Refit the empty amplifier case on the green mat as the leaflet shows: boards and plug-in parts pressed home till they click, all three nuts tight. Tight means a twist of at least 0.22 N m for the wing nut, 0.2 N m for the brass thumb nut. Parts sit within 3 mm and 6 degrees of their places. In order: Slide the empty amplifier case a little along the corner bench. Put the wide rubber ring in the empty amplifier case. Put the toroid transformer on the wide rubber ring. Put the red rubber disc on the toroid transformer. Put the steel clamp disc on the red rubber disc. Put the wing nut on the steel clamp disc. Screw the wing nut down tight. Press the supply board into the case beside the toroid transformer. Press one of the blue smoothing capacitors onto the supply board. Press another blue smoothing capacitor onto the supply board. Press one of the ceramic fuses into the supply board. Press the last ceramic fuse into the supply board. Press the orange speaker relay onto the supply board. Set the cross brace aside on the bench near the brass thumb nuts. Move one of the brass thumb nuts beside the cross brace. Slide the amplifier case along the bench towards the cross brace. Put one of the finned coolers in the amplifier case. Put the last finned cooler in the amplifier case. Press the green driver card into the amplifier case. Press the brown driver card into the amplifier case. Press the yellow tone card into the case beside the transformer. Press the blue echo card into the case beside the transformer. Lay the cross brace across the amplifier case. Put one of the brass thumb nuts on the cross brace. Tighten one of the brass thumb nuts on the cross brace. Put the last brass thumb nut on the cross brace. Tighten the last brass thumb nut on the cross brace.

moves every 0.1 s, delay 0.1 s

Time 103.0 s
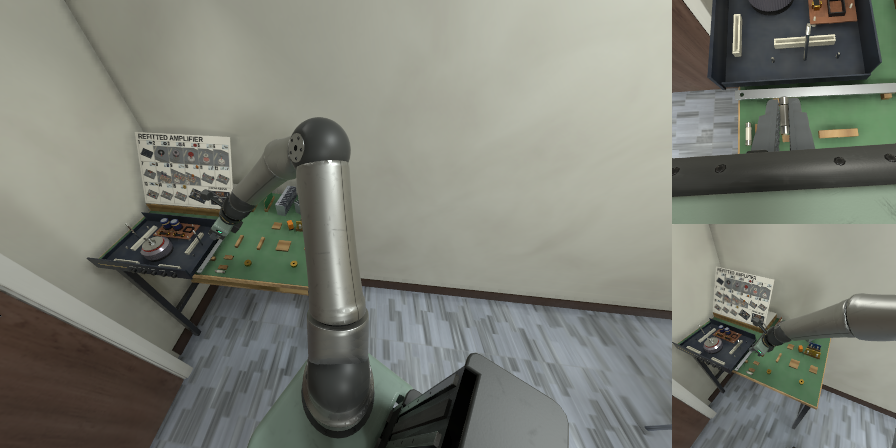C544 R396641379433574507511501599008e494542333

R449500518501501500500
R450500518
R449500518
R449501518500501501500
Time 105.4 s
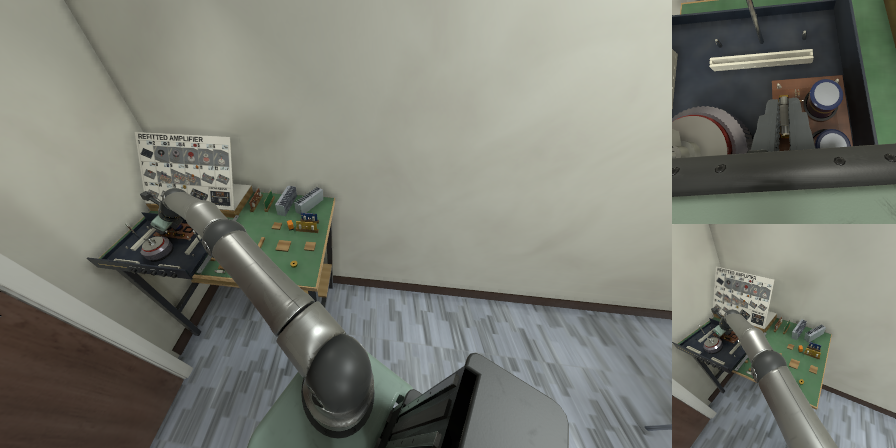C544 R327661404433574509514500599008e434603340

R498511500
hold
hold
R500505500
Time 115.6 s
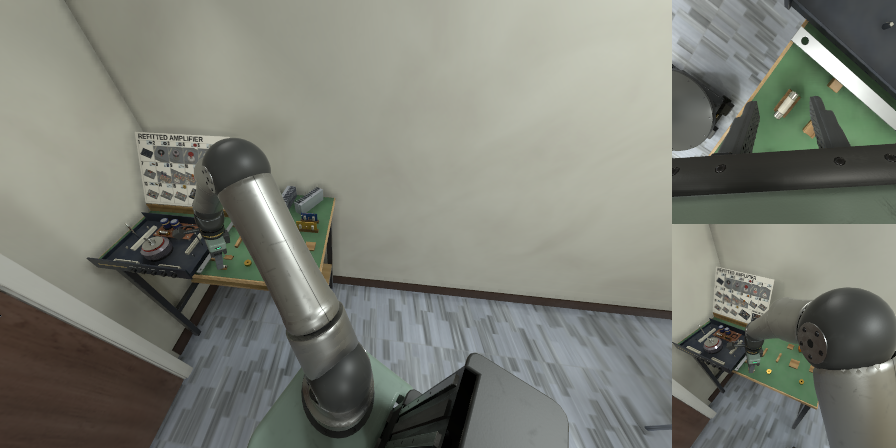C544 R398662366480597488446500584049e462548327

R499500501499517505500e508495499
R499499501499517505500
R499499502499516504500
R499500501499516504500
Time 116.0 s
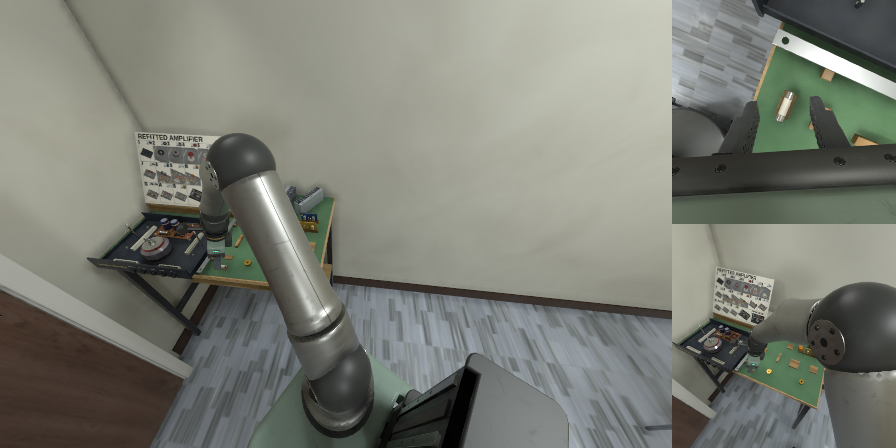C544 R397662366471595493469498595049e465545326

R500500501499517505500
R500499501499517505500
R499499501498517504500
R499500502498517504500
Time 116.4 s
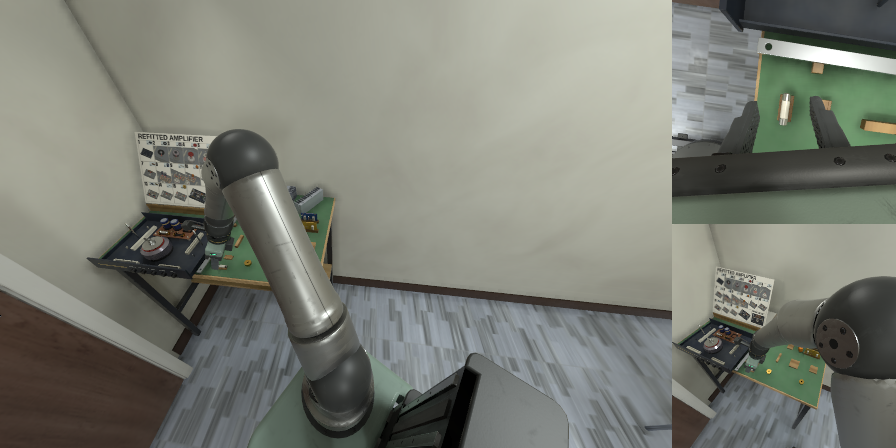C544 R397661367463593500498499600049e467543324

R500500502499515504500
R501500501500509503500
R500499500500503501500
hold
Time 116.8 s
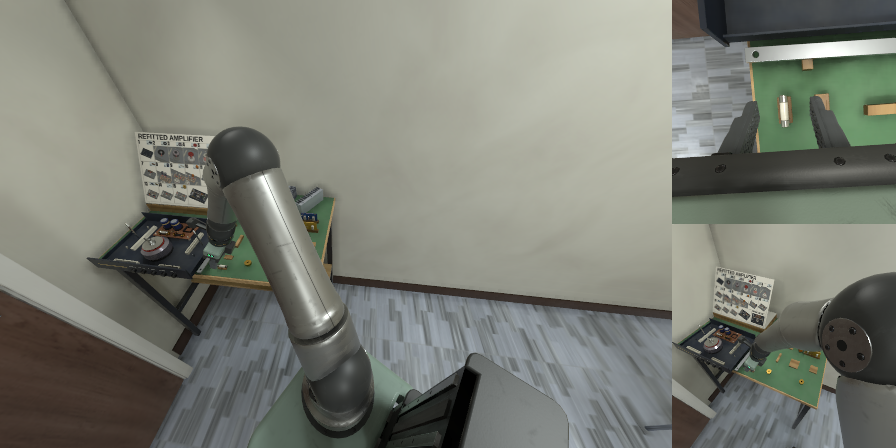C544 R397661367459591505513500599049e467542323

hold
R501509500500500500473
R501516499
R500518499
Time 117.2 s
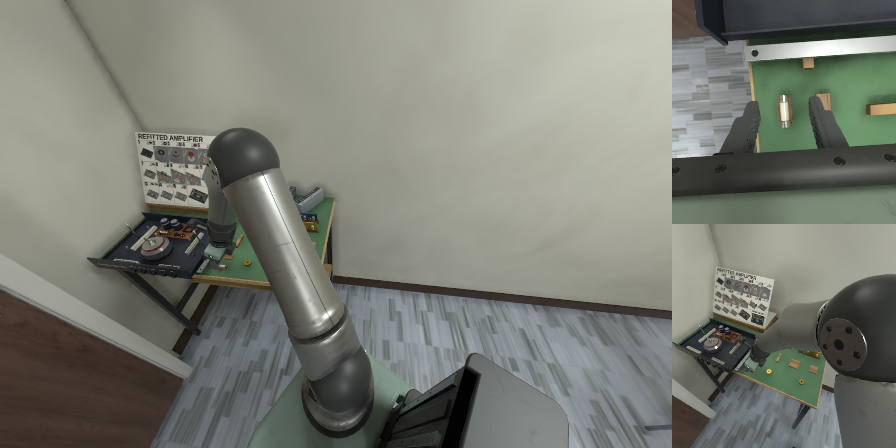C544 R397664367459591505513500599031e467543324

R500514499
R500509500
hold
hold
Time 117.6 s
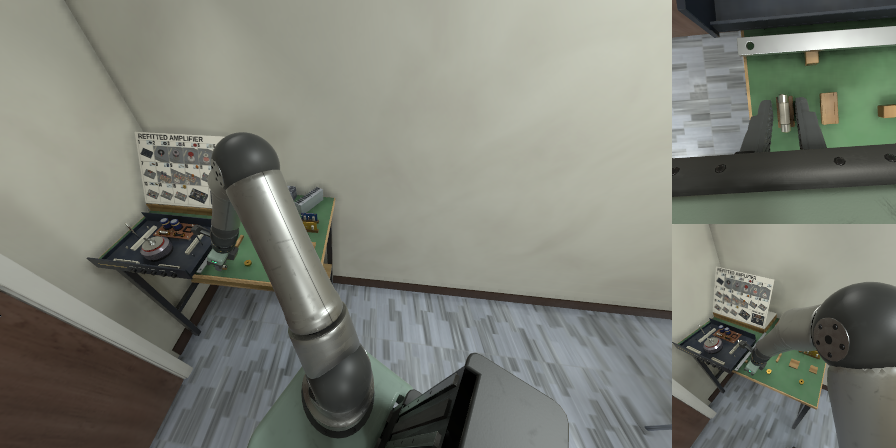C544 R397669367459591505513500599022e466546327

hold
R500500500500500500478
hold
hold
hold
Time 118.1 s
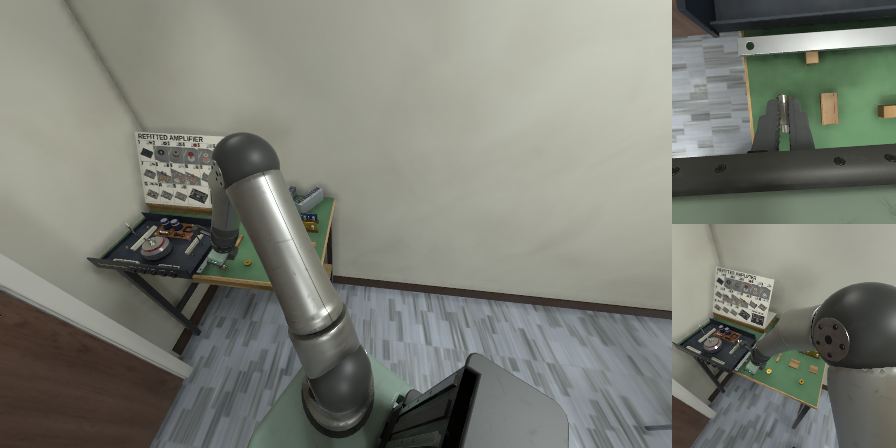C544 R397669367459591505513500599008e466546327

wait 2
R500486500
R500472500
R500465500e508483481
R500467500e509485483
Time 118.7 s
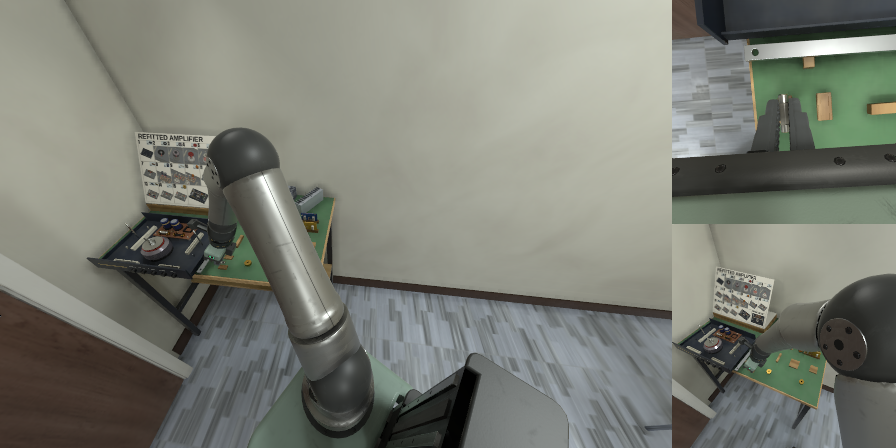C544 R397661367459591505513500599008e467543324

R500467500
R499467500
R496468502
R490471507
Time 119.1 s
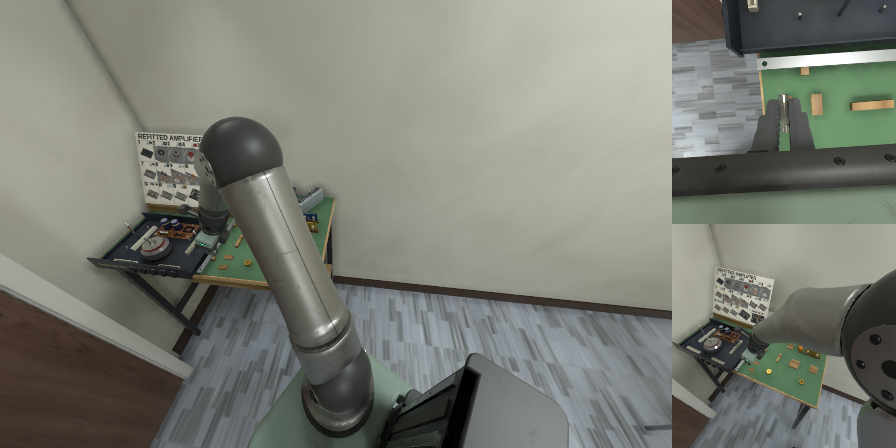C544 R397646367459591505513500599008e471536315

R475482516
R461495524
R454501528
R454500529
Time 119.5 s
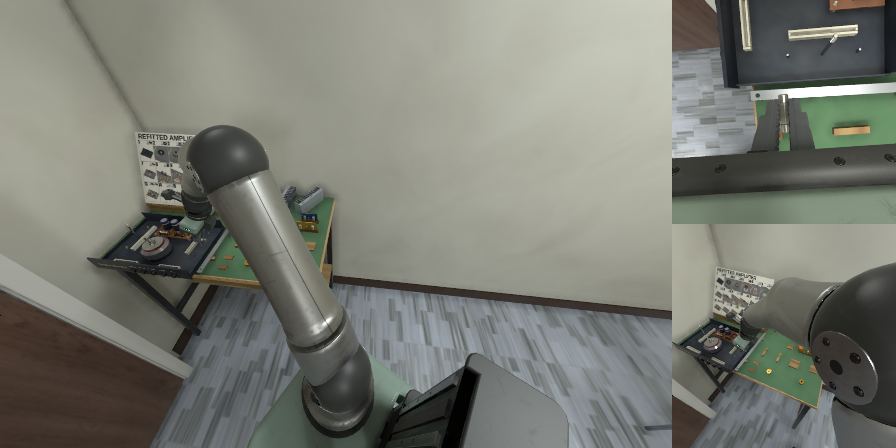C544 R385640375460592504513501599008e465539316

R454500530
R454501530501501501500
R453501529
R454501528
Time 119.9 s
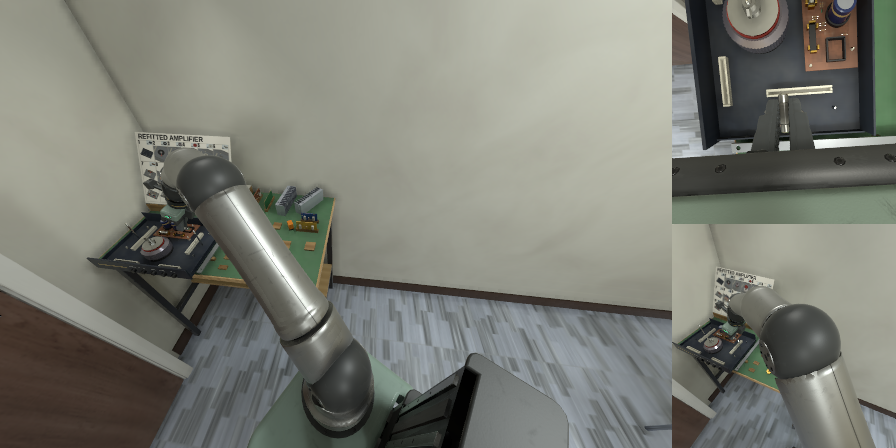C544 R362640390460591505513500599008e447559327

R459507526
R465513523
R473522517500501501500
R481531512
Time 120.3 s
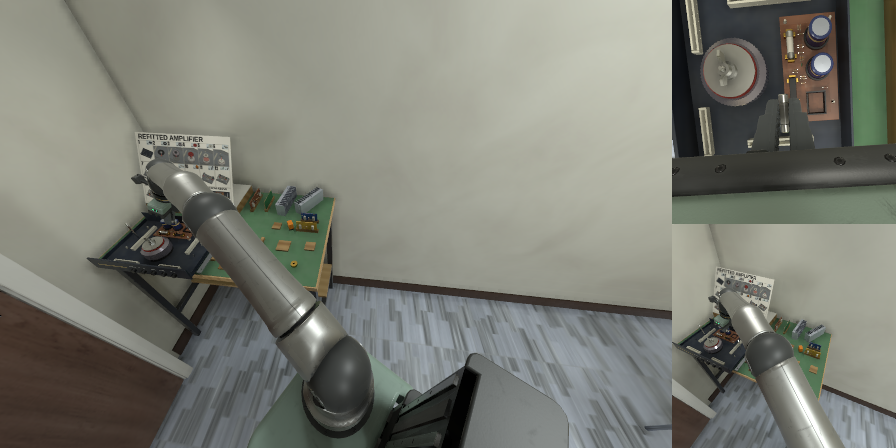C544 R348644399460591505514500599008e438578333

R489534508
R496534504
R499522501
R500509500
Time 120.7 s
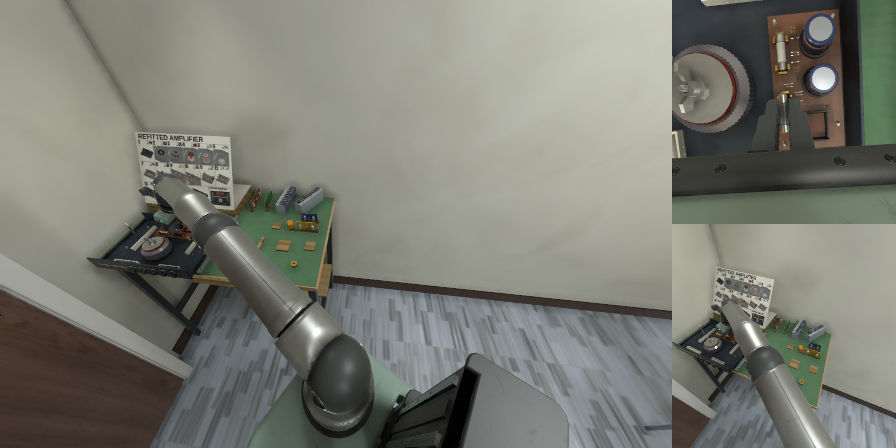C544 R344659401459591505514501599008e433595337

hold
hold
R500503501500500499500
R500507501
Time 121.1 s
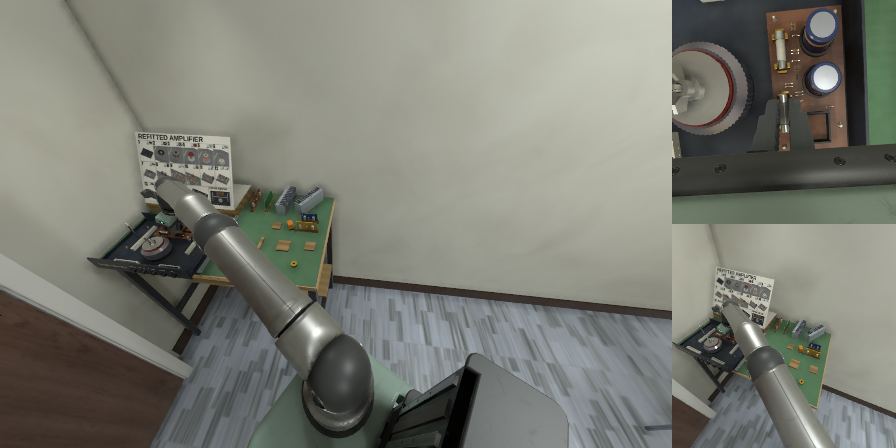C544 R344660402460591506514500599008e433597337

R500509500
R500508500
R499509500
R499511500
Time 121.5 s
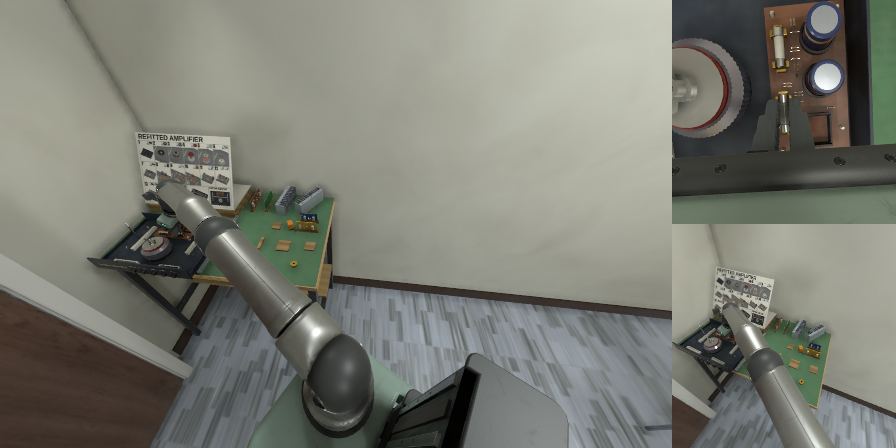C544 R343662402460591506514500599008e432598337

R499510500
R499508500
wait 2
R500505500
R500502500
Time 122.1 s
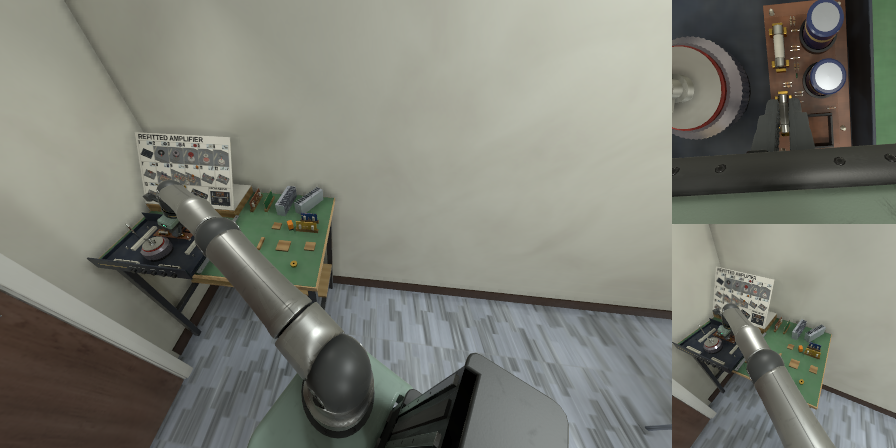C544 R343663402460591506514500599008e432599337

R501501500
hold
hold
R501501500500500499515
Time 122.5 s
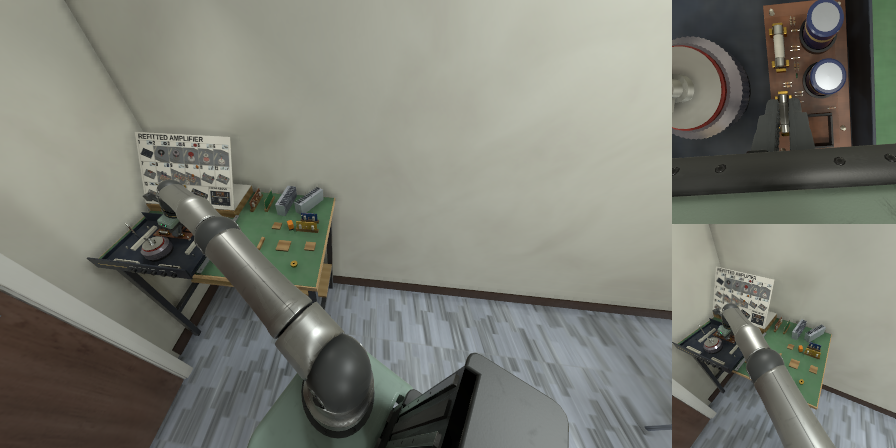C544 R344663402460591506514500599008e433598337

R501501500500500499505
hold
hold
R500496500
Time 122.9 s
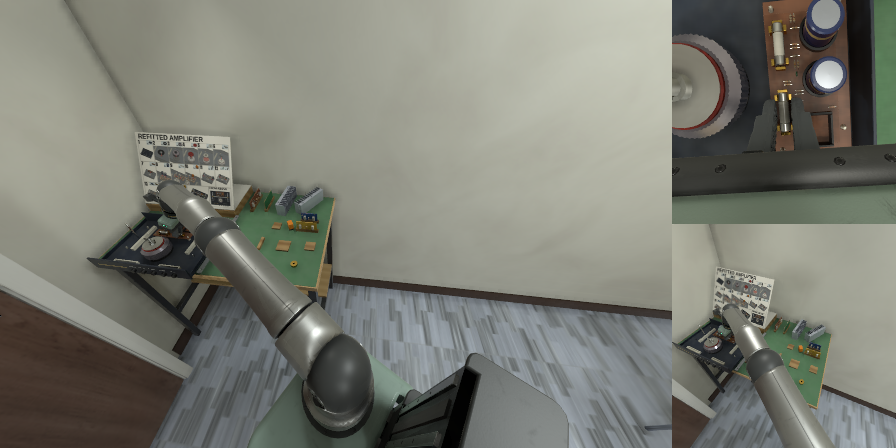C544 R344664402461592506514500599013e433598337

R501483500
R504471501500497500500
R515476502500491500500
R526490503500485500500
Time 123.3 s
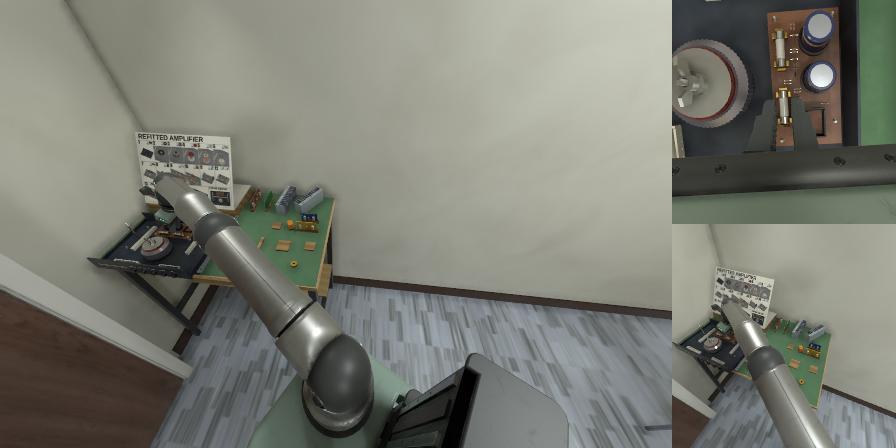C544 R345655402460592504510500599013e433595337

R531498503500482500500
R531500504500482500500
R531500504499482500500
R531500504499482500500e521494514
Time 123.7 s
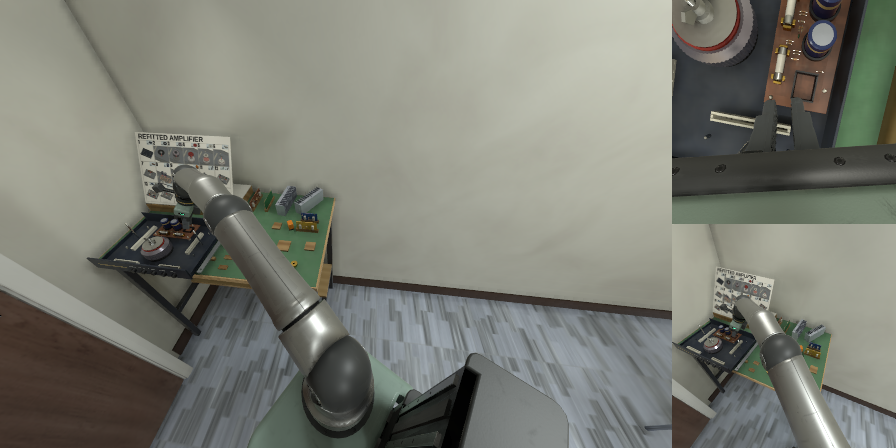C544 R359654403460592494484500599013e441585341

R531500504500482500500e521494514
R532500504500483500500
R532500503499483500500
R531500504499482500500
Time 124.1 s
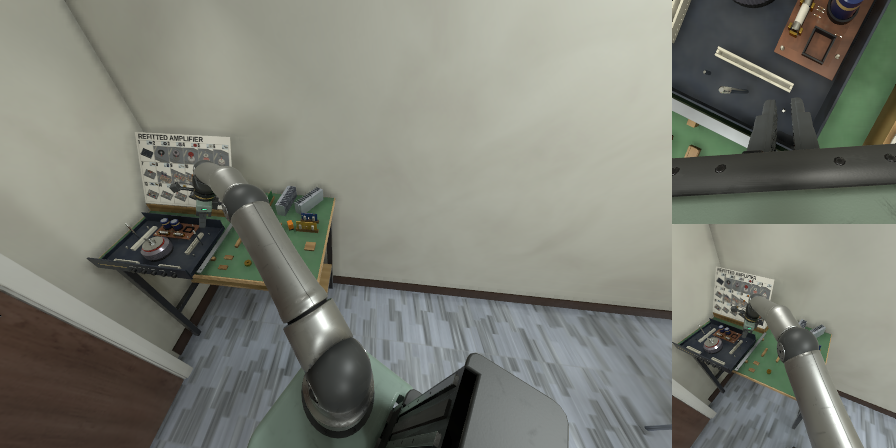C544 R374654405464591482455500589013e452582347

R531500504500482499500
R532501504500482499500
R532500504500482500500
R533500505500482500500
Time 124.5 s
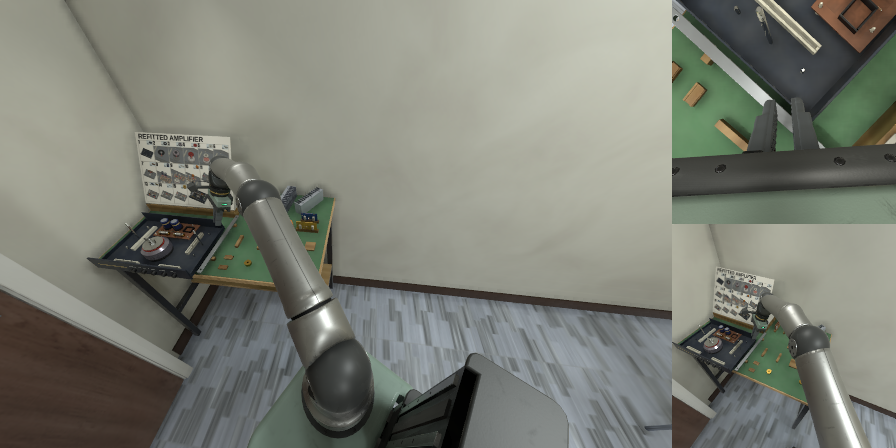C544 R389654407470592473432500574013e458582351

R532500504499482500500
R532500504499482500500
R532501505500483500500
R532500505500483499500
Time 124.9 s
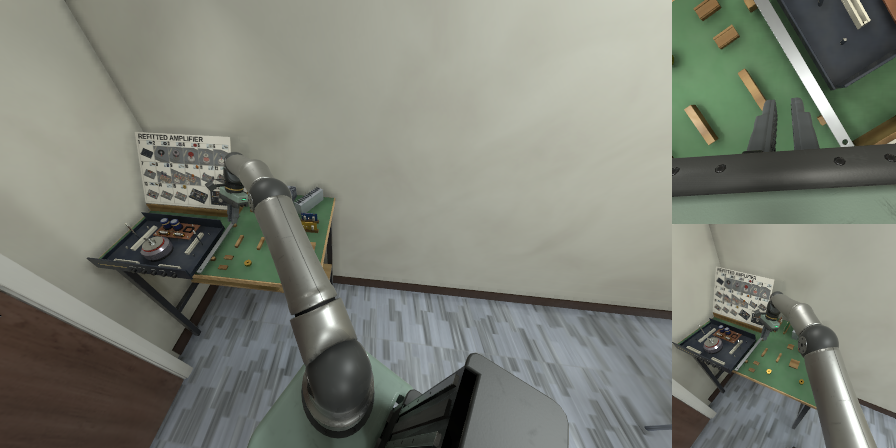C544 R401654409477591466417500555013e462583354

R532500505500482499500
R532501505500482500500
R533500505500482500500
R533500505500482499500
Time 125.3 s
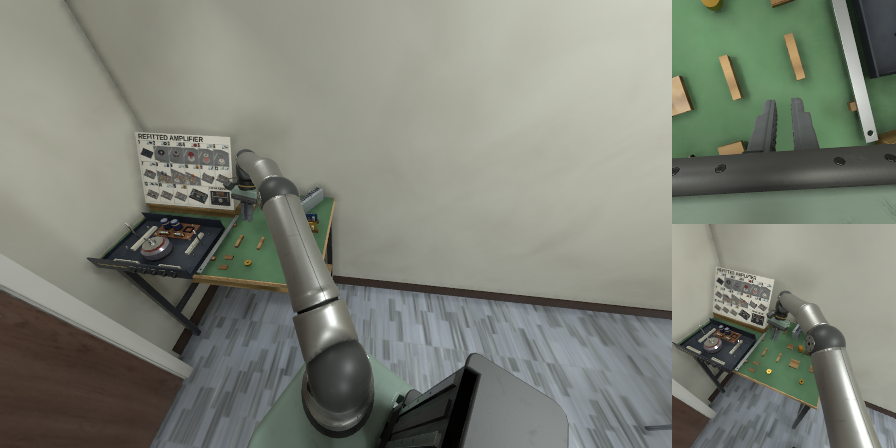C544 R417654411489591461404500527013e468583356

R532500505500482499500
R532500505500483500500
R532500506500483500500
R533500506500482499500
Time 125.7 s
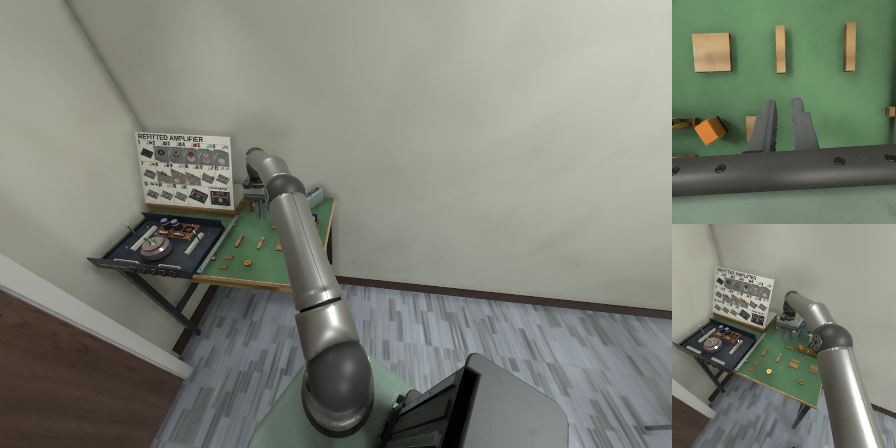C544 R432654413500592460400500501013e472583358

R532500506500482499500
R532500506500482500500
R533500506500482500500
R531501506500483500500
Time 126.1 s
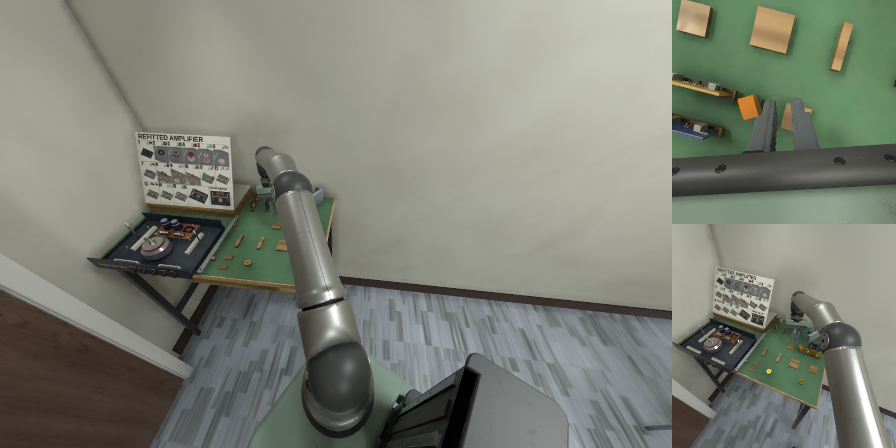C544 R444654416510591461403500476013e475581358

R525509505500487499500
R517516503500491499500
R508513501500495500500
hold
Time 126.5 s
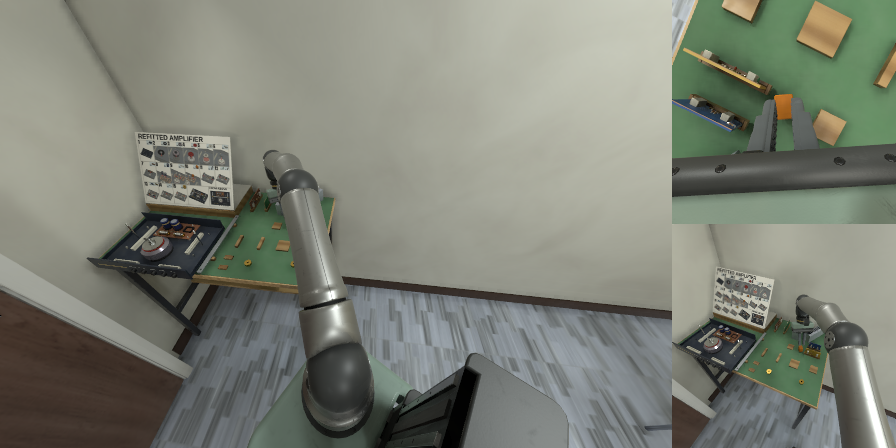C544 R454659417517591463409500459013e478580359

hold
hold
R500500500500500500523
hold
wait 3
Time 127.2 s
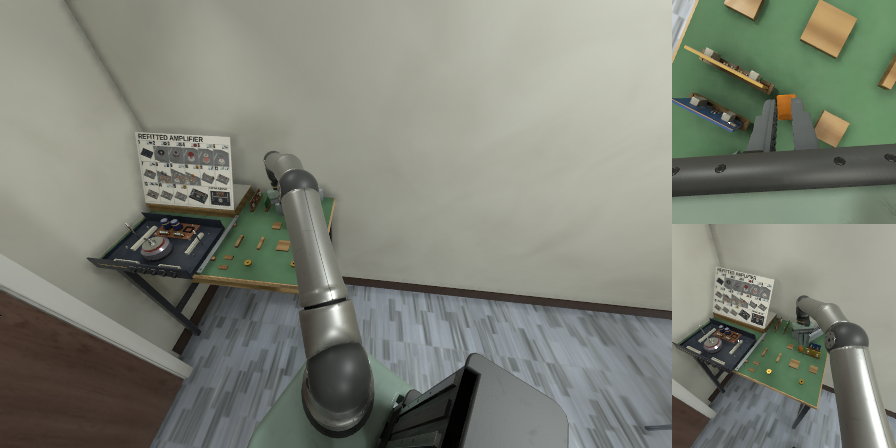C544 R454659417517591463409500459013e479580359

hold
hold
hold
R500505499
R501513498
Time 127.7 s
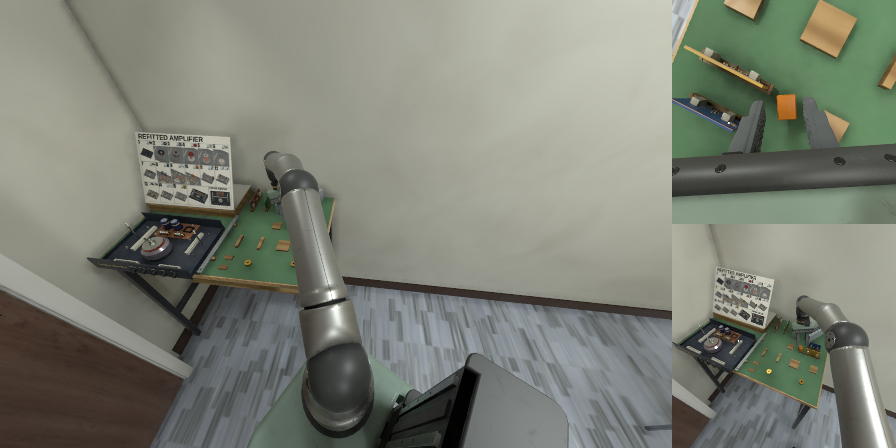C544 R454660417517592463409500459036e479580359

R502518498499501500500
R502519500
R501514501
R500506500
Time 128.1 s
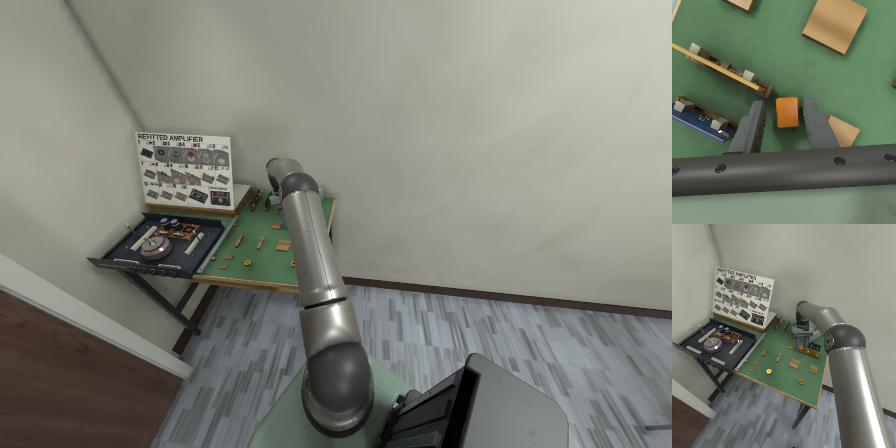C544 R455667417516591462409500460036e479584360

hold
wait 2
R499500500
R497500499500501500500
hold
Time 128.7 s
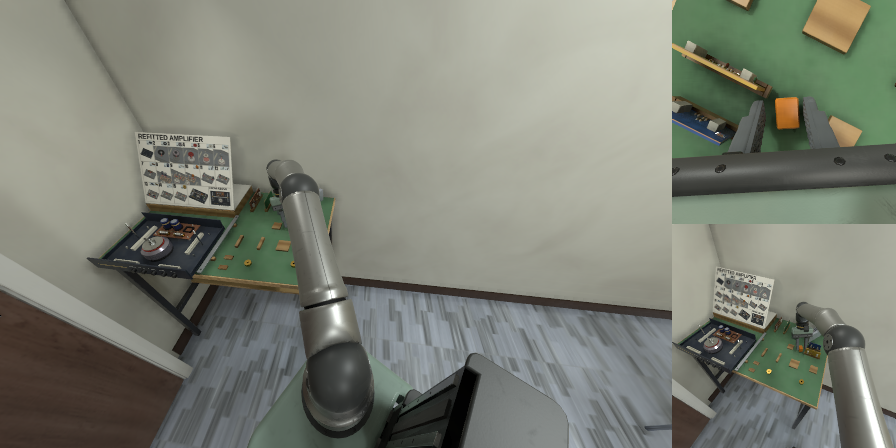C544 R455667417516591462409500460036e479584360

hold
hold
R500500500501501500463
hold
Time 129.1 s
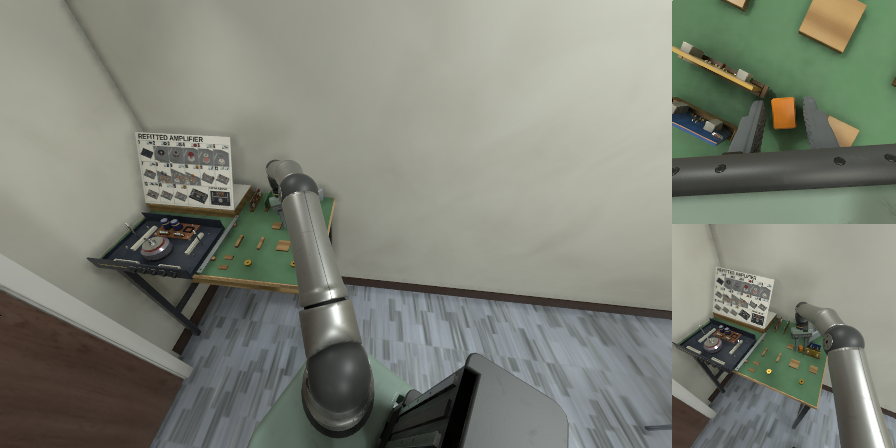C544 R454667416516591462408500460034e478584360

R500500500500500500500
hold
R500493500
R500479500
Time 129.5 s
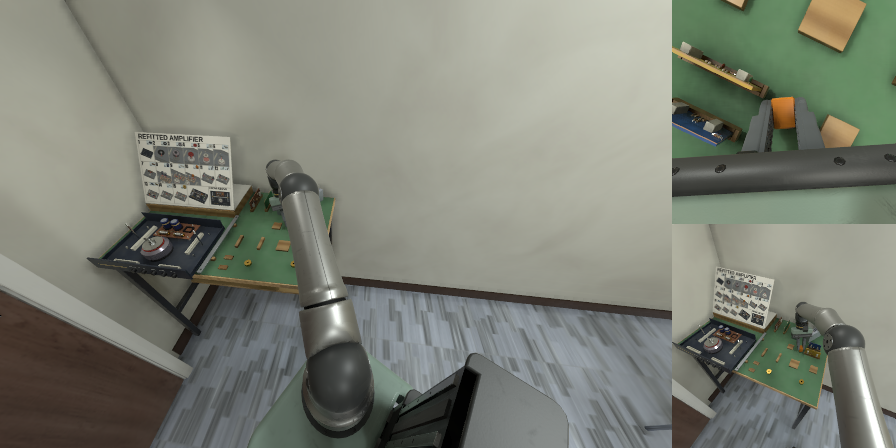C544 R454666416516591463408500461020e478583360

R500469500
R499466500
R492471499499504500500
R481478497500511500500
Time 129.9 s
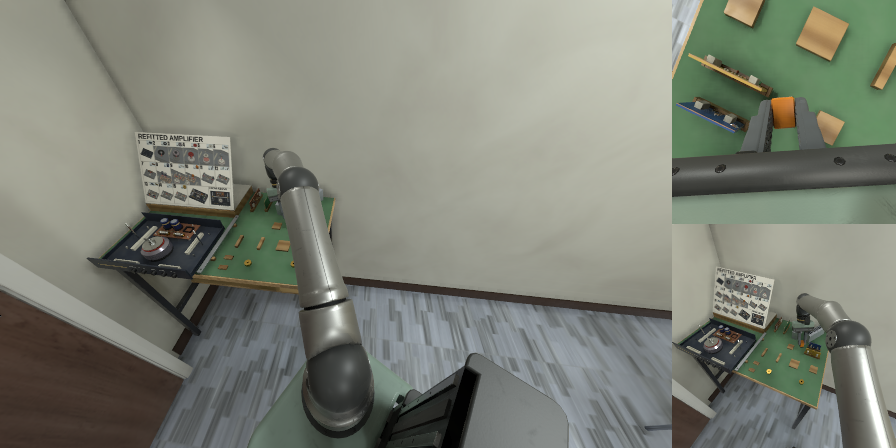C544 R453654417515592463408500462020e479578358

R473487496500516500500
R470494496499518500500
R469499497499518500500
R468500496500518500500
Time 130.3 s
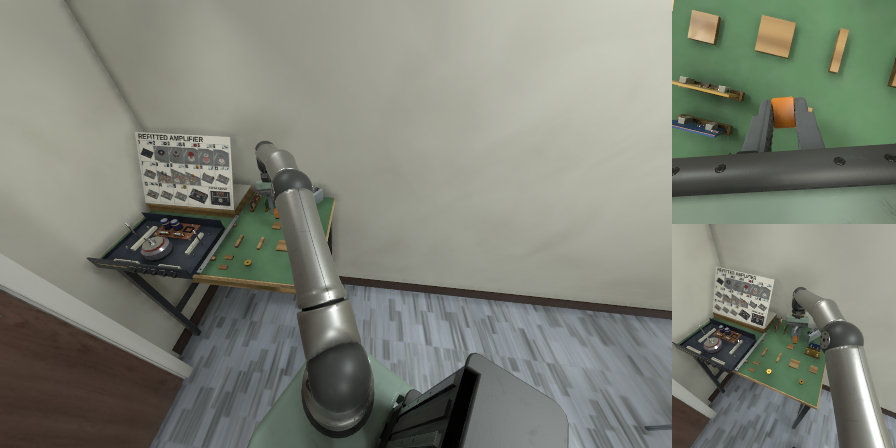C544 R440649415505591459401500488020e474581357

R469500496500518500500
R469500497500518500500
R469500497500518500500
R469500497500518501500
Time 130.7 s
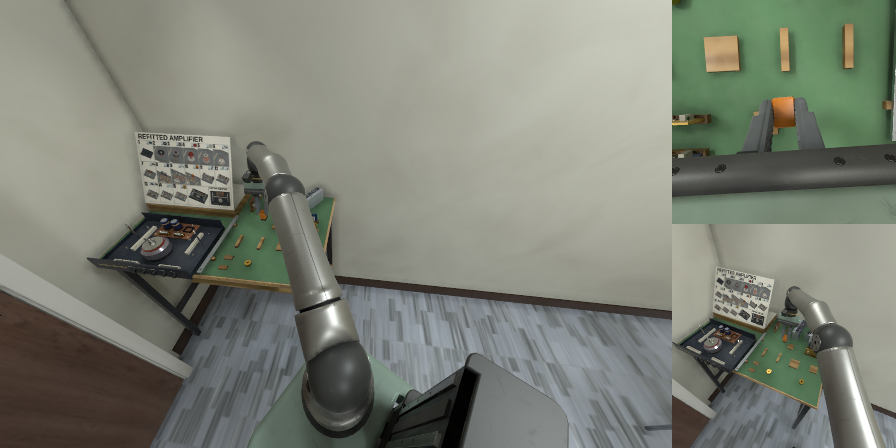C544 R426649413494591459401501516020e470583357

R469500497500518501500
R469500497500518500500
R469500497501518500500
R469500497501518500500
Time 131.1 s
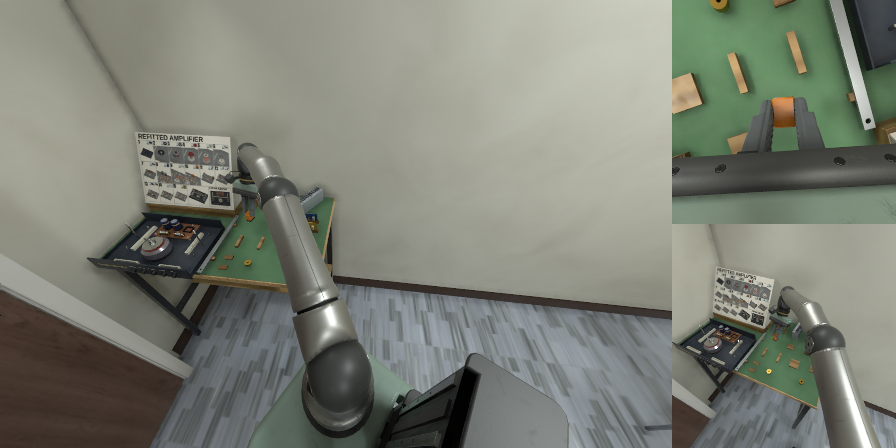C544 R412649412483591463409501542020e466583355

R469500498500518500500
R469500498500517501500
R469500498500517501500e494499496
R469499498500518500500
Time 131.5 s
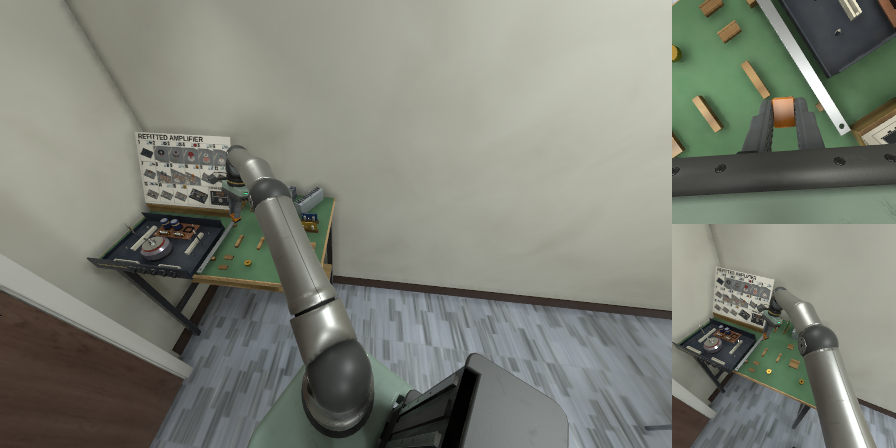C544 R398649411474591469424500565020e462583354

R469500498500518500500
R470500498500518500500
R471500498500518500500
R470500498500518500500
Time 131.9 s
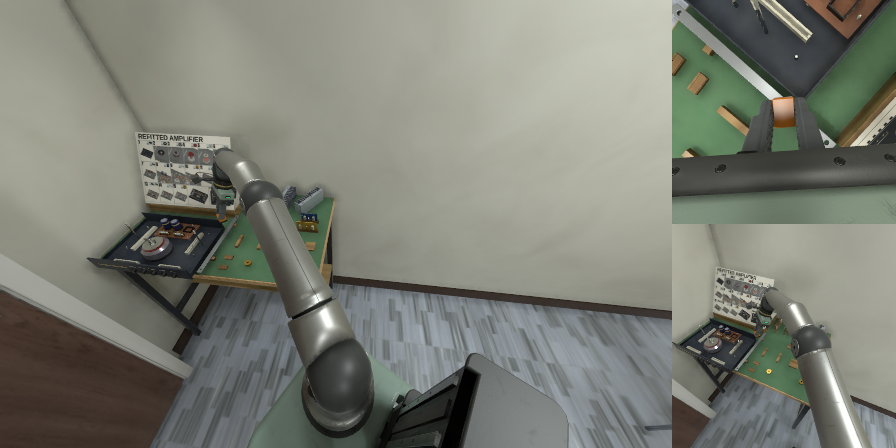C544 R387649411467591476442501582020e458583352

R469499498501518501500
R470500499501518500500
R470500498500518500500
R470500498500518500500
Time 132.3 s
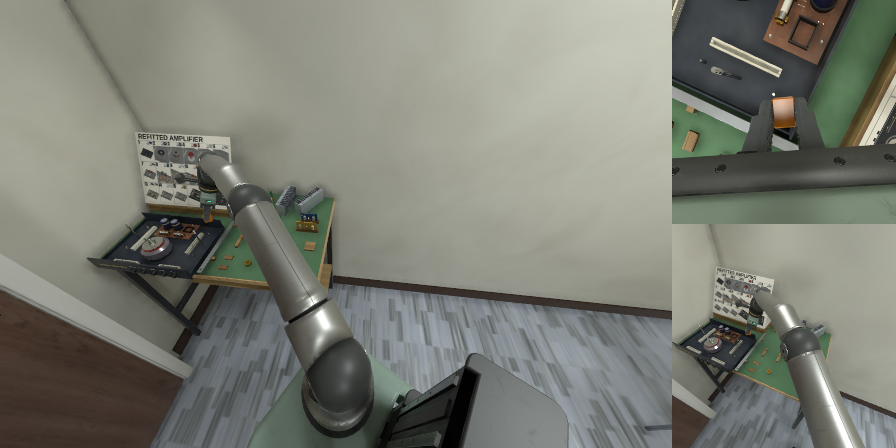C544 R371649410462591487470501595020e450584347

R471499499500518500500
R470500499501518500500
R470502499501518501500
R470504499500518501500
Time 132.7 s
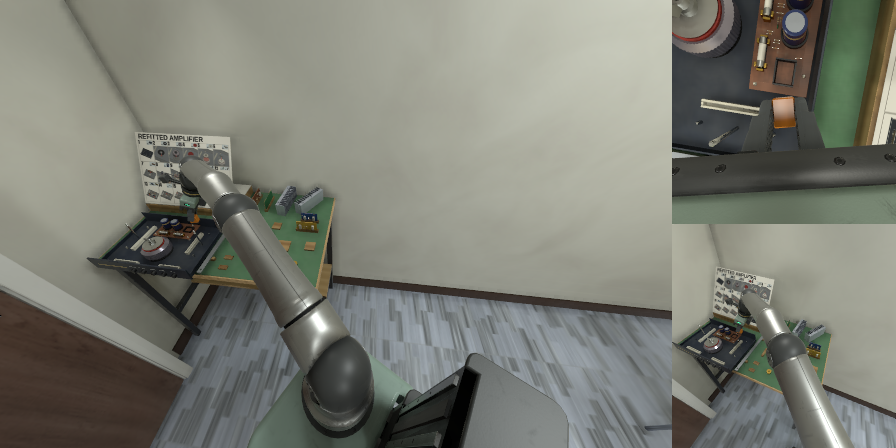C544 R358649409459591499498500600020e442588343

R475511499500515500500
R483522499500510500500
R492520500500505500500
R497510500500502500500
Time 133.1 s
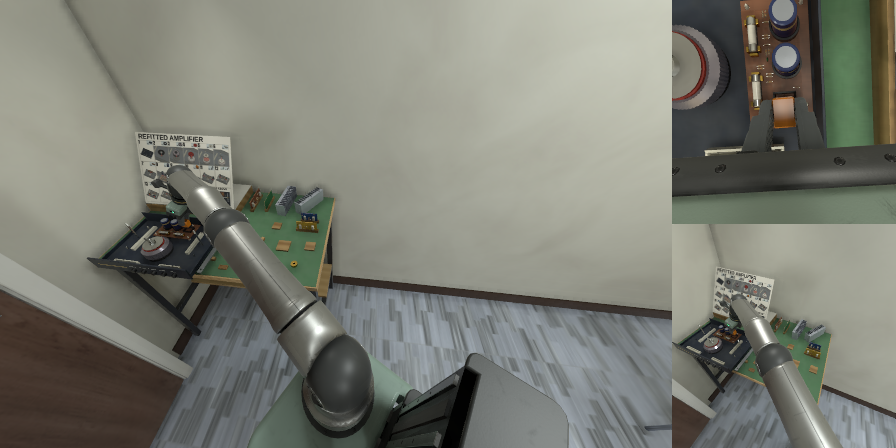C544 R351656409460591505514501599020e437595341

R499502500
hold
hold
hold
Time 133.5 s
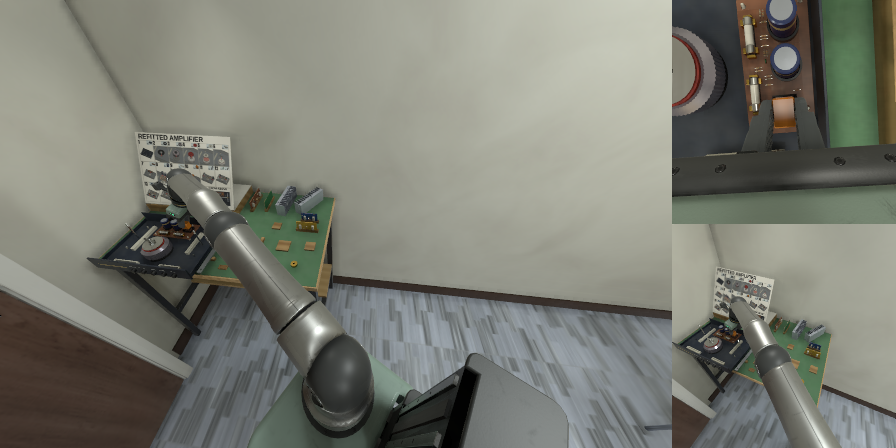C544 R350657409460591505515501599020e437597341

R501503501
R501507501501500500500
R501509501
R501509501
R500513501
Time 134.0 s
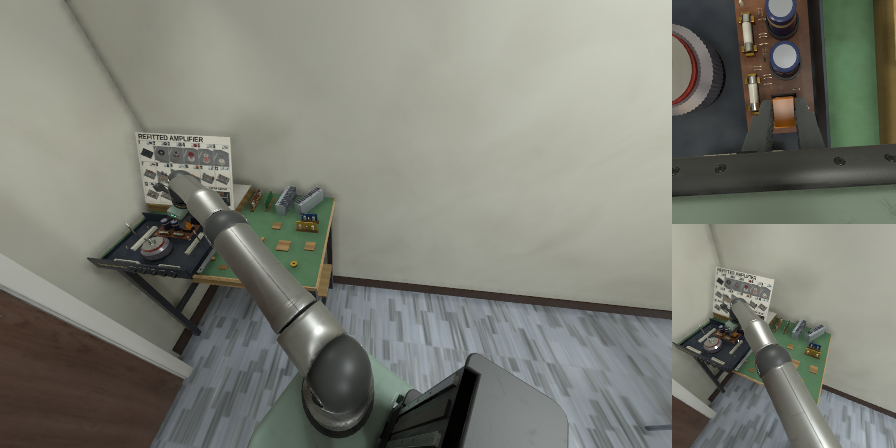C544 R350659409459591506515500599020e437596341

R499515501
hold
hold
R500509501
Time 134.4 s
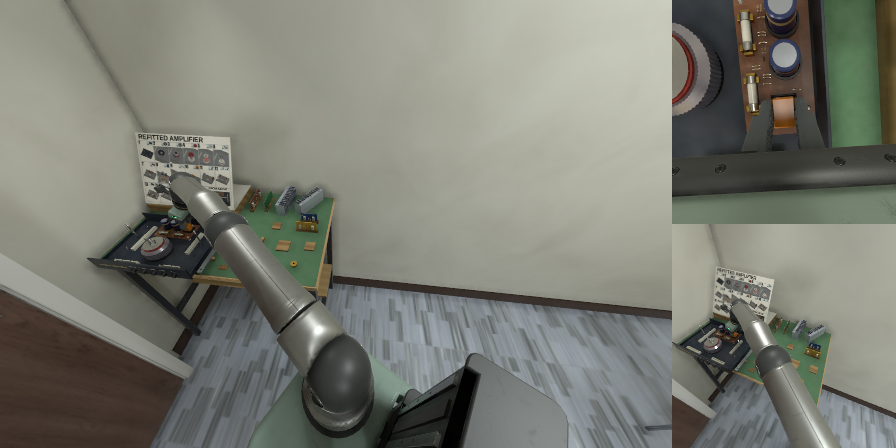C544 R350660409459591506515500599020e436598341

R501507501
R501506501
hold
hold
